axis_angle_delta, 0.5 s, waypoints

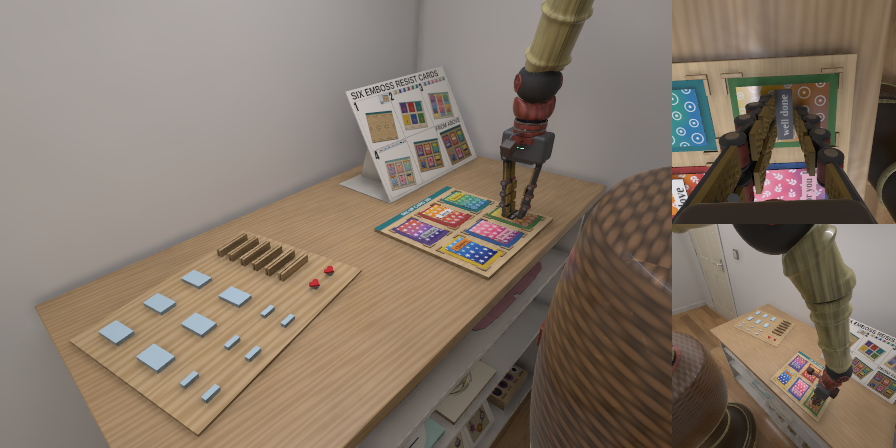R 412 -447 33, 0 0 -100, -100 5 0, 24. Base. Camera 118 435 489, 61 -62 -49, -73 -68 -5

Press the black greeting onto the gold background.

position: -2.1 -0.1 0.8; rotation: 0.60 0.79 -0.14 0.1; gripper: 2.5
base: 0.0 0.0 0.0
